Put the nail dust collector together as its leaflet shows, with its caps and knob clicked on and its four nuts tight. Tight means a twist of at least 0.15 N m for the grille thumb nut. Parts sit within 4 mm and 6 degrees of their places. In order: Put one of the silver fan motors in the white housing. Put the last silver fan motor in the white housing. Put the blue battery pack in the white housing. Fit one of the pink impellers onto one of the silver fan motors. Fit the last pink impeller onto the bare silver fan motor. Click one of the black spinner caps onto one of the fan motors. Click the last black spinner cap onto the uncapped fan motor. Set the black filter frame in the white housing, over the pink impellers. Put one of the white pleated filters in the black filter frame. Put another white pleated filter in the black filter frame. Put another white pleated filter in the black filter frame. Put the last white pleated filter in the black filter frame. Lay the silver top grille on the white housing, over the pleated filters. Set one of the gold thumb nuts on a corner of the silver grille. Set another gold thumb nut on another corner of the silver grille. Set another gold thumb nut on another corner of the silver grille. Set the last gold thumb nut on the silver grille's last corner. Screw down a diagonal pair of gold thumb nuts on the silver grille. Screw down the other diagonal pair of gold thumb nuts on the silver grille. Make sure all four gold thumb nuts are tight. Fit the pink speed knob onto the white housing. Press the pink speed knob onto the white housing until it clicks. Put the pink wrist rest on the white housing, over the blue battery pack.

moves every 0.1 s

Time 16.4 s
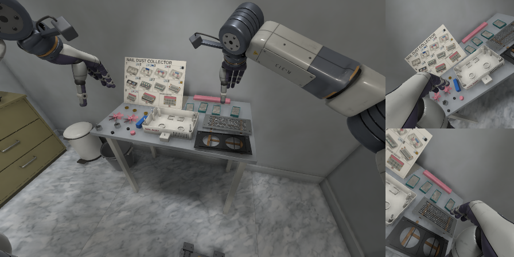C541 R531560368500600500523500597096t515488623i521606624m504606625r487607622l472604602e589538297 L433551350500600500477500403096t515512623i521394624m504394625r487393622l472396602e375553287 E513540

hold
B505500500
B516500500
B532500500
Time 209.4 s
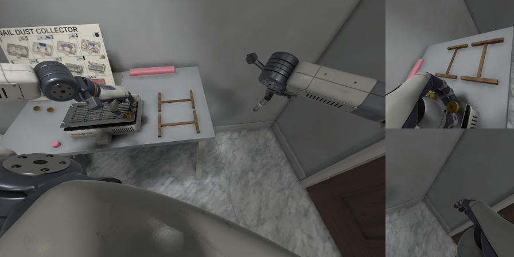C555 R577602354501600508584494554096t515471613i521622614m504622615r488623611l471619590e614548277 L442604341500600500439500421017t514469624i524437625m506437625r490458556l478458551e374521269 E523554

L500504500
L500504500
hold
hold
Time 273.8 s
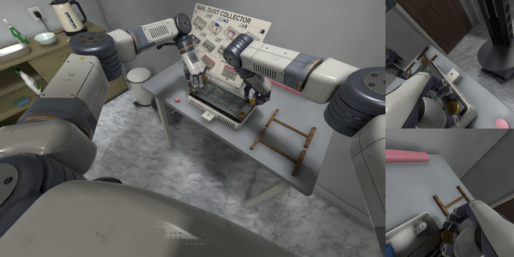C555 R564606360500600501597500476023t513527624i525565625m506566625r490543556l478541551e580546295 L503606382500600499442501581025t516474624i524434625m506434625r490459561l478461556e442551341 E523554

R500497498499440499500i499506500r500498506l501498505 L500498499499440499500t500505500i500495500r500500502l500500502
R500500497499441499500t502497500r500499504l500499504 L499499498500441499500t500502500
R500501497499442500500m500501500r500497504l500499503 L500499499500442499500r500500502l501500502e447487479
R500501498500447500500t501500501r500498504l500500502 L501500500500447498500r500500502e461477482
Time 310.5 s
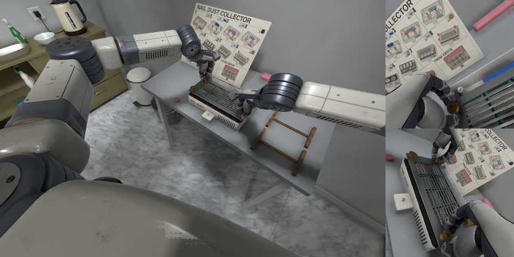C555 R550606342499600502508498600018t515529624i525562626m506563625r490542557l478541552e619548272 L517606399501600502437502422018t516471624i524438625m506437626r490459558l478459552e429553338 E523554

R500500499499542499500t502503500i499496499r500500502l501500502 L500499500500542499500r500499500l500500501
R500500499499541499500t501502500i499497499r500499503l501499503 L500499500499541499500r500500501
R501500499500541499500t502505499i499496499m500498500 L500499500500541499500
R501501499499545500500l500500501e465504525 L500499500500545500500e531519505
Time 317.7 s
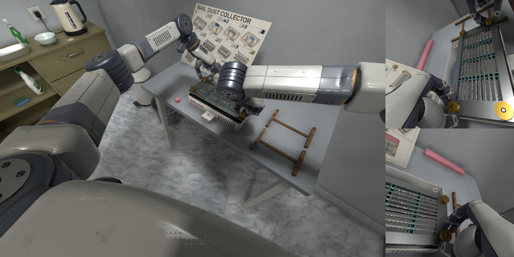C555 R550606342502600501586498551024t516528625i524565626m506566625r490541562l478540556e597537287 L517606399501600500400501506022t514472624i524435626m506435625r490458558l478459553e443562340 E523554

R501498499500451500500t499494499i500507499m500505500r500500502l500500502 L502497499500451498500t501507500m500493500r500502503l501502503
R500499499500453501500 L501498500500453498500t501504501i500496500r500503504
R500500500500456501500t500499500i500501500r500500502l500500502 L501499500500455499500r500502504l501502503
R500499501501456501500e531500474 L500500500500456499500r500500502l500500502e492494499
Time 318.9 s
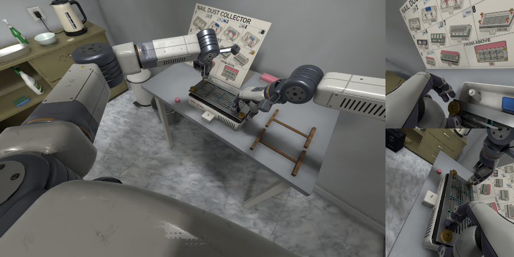C555 R550606342499600502435498576035t515522624i524572625m506571625r490540566l479539559e622538266 L517606399501600502511502401034t515478625i524428626m506428625r490460566l478462559e442557341 E523554

R499501501500460500500 L500502500499461501500
R500502500500456500500e492560511 L500502500499457501500e545500501
R500501500500452500500t500505500i500496500m500495500 L501503499499453501500t500493500i500506500m500504501
R502503499499447500500 L501501500499447500500
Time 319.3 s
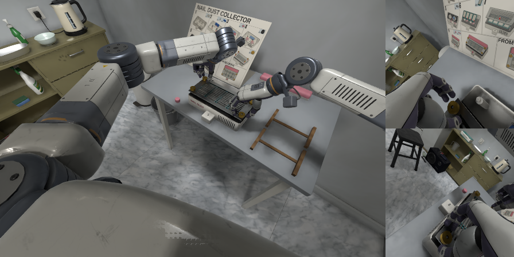C555 R549606342498600501407498536035t515522624i524572625m506571625r490540566l479539559e619557270 L517606399500600501556501417034t515477625i524428626m506428625r490460566l478462559e458557342 E523554

R501501500500445499500i500496500m500495500 L502501500499445500500t500493500i500506500m500505500
R500502501500451499500t500504500i500496500m500495500 L501501501499451500500i500505500m500506500
R500501501500466498500t500504500i500496500 L500502500499467500500t501493498i499504499m500504499l500499500
R500500500500495499500t500504500i500496500 L500500499500496500500t501498500i500501500m500502500l500499501
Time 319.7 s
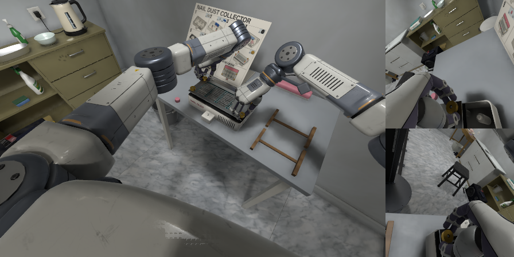C555 R550607342498600499405498470023t515528624i524566625m506564625r490540566l479539559e606561281 L518606399500600500596500471020t514471625i524436626m506435626r490460566l478461559e481558337 E523554

R499499500500523499500t500506498i499497499m500497498e519498486 L499500498500523500500t501499500i500501500m501503500e468499509
R499499499500543500500t501517495i498493498m500492497r500500497l500500498 L498500498500543501500
R499498499501551501500t503522492i498491497m499489495e537494467 L499500498500552501500t500498499m500503499
R499498500501552502500t503520493i499493498r500500497l501500497e533486469 L499500499500552500500t499498499
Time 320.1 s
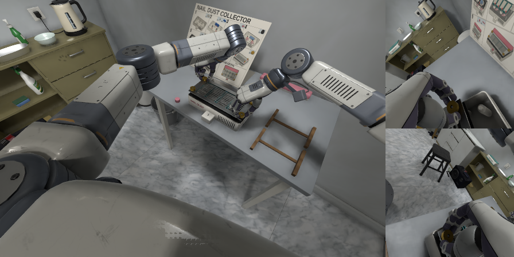C555 R550607342499600500401499511016t515531624i523561624m506563625r490540564l479539558e616560273 L517607399499600500575501434019t516470625i524436626m507437626r490460566l478461560e464558341 E523554

R499498500501549501500t502519494i499493498m499488496r500500497 L500500499500548500500t499498499i499502500m500502499
R499498501501545501500t501516495i499494498m500489496r500500497l501500498e516473484 L500499500501543499500i499503499
R500498501501542501500t501515495m500491496r500500497l500500498 L500499500501541499500t499497499e458497498
R501498500500539501500t500513496i500496499m500493497r500500497l500500498 L500499500501539499500m500502499
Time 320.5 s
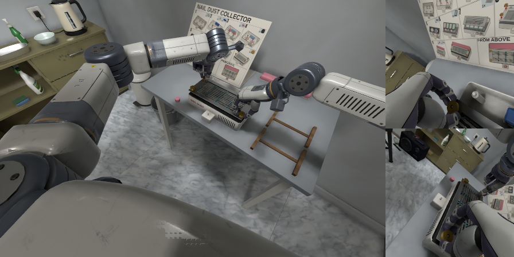C555 R550606342499600501426498567016t516531624i523561624m506563625r491540561l479539555e624550266 L517606399500600501523501403019t516470624i524436626m506437626r490460566l478461560e446557341 E523554

R501499500500539500500t500511497i500497500m500494498l500500498 L500499501501538500500t499497499
R500499500500540500500t500510497i500497499r500501498l500501498 L500499501501539500500
R500499500500543500500t500508498l500501498e490491511 L500499501500541499500t499496499
R500499500500544500500t499506499i499498499m500494498r499501498 L500499501500543499500e475497494
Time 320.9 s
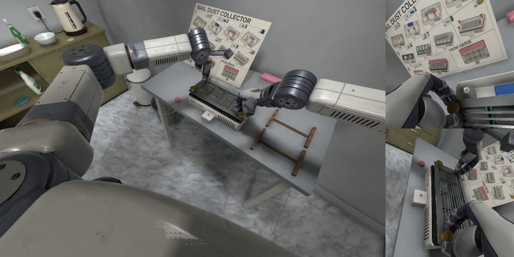C555 R550606342499600502471498596017t516531624i524562625m506564626r491541558l479540553e622545267 L517606399500600502470502405019t515471624i523438625m506437625r490460566l478461560e434557339 E523554

R500499499500543500500r499501499l500501499 L500499501501543499500t499495499
R500499499500543500500t499506498r499501499l500501499 L499499501501543499500
R501500499499543500500t499505499m500495498r500502499 L499500501500542499500t498494499
R501500499499543499500t499503499 L500500501500543499500t498494499
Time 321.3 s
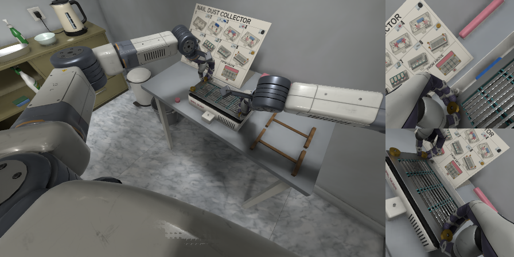C555 R550607342500600502528498596018t516531624i523563625m506564626r490542556l478541551e615545276 L518607399502600501422502437018t516471625i523438625m506437625r490460566l478461560e429558338 E523554

R501500499499543499500m500494497r500501500e469502526 L500500500500543499500e515508504
R501500499499544499500i500498500r500500501l500500501 L500500500500544500500t497493498i501500500
R501500499499547500500 L500500501500547501500
R500501499499547500500t500507498i500497499e462500523 L500501501500547502500t497493498
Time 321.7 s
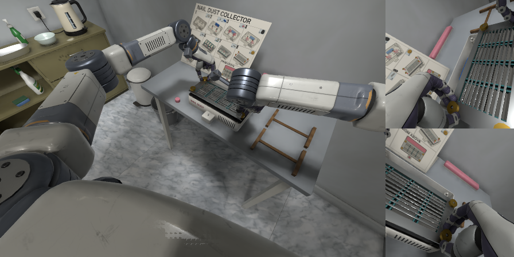C555 R550606342501600501577498563018t515530624i524564625m507563625r490542557l478541552e602548285 L517606399502600501400502492018t516470625i524438625m506437625r490460566l478461560e437561340 E523554

R499502500499544501500i499496498r500500499e464487519 L500501501500544502500
R499502500499536501500t501506498i499495498m499497499l500500499e469479514 L500501501500537502500
R499501500499522501500t502508498i499494498m499496499r500501499 L500501500499523502500t496493498i499501500
R499501500499509500500t502509498i499493499m500495499
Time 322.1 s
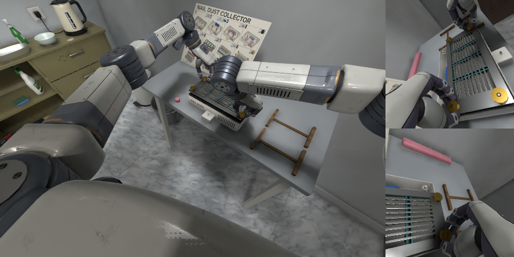C555 R550606342500600500598500519017t514531624i524564625m506562625r490543556l478541551e591542291 L517606399501600501408501540018t516469624i525436625m506436625r490460566l478461560e458558342 E523554

Rt502508498m500496499 L500501500499502501500m500503499
R499501500500500500500t502509498m500496499
Ri499494498 Lt497493499i499503500
Rt502508498 Lm500504499
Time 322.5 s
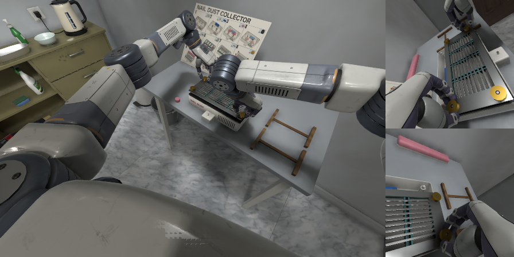C555 R550606342500600500599500517016t514532624i524564625m506561625r490543556l478541551e590542291 L517606399501600500409501541018t514469625i524436626m507436625r490460566l478461560e460558341 E523554

R500500501500493500500t501504499i499497499m500498499 L501501500499493501500t497503499i499493499m500494499
R500499501500480499500t500499500i500500501m500499500 L501500500499480500500t498505499i499492499m500493499
R501498500501467499500t500498500i500502500m500502500e522488488 L501499499499467499500t499506499i499491499m500492499
R501497500501457499500t500496500i500504500m500505500 L500497497499457498500t501505500i500497500m500496501
